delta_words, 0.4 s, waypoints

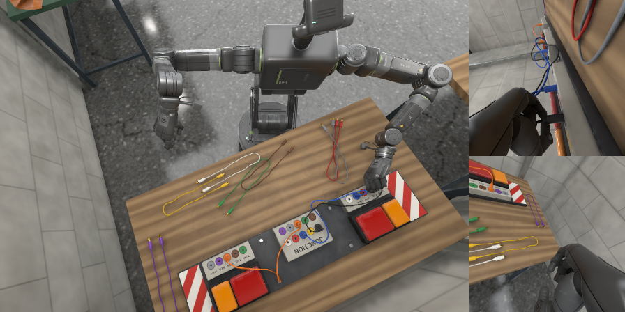R -247 740 313, 0 100 0, -42 0 -91, 15, tips 17 26 106, 17 68 108, 6 43 74, -10 40 67, -22 39 60. L 546 882 127, 31 43 -85, 88 21 43, 0, tips 16 -43 104, 19 -52 106, 6 -45 62, -10 -43 56, -22 -42 51. Base. Camera 1781, -3 95 31, 100 4 0

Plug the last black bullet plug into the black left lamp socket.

R left 1 away 1 tipaway 0 close 1t500500500i500500499m500500499r500500500l501500499 L left 1 down 10 away 7 tipaway 2 tipright 4t506475481i506525480r500501500l501501500 B500500500
